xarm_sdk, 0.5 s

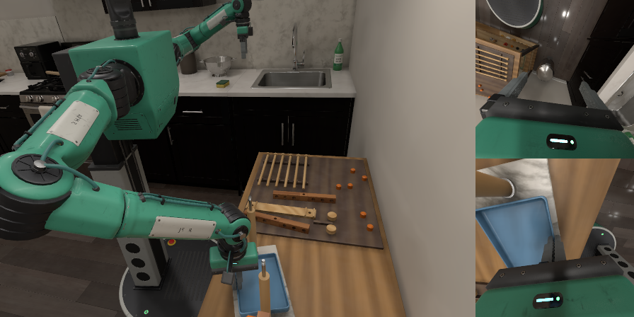R 396 -472 857, -1 0 -100, -98 -18 1, 2. L 382 502 1239, 0 0 -100, 0 100 0, 110. Base. Camera 485 -936 1504, -11 86 -51, 99 8 -8
right.set_servo_cartesian([396.2, -471.9, 856.7, 179.5, -0.1, -79.9])
right.set_gripper_position(18)
left.set_servo_cartesian([382.0, 502.2, 1239.3, -180.0, -0.1, 180.0])
left.set_gripper_position(850)
base.move(0.0, 0.0, 0.0)

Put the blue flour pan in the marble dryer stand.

right.set_servo_cartesian([395.0, -471.4, 862.3, 179.5, -0.1, -79.9])
right.set_gripper_position(133)
left.set_servo_cartesian([382.2, 501.9, 1239.4, -180.0, -0.1, 180.0])
base.move(0.0, 0.1, 0.0)
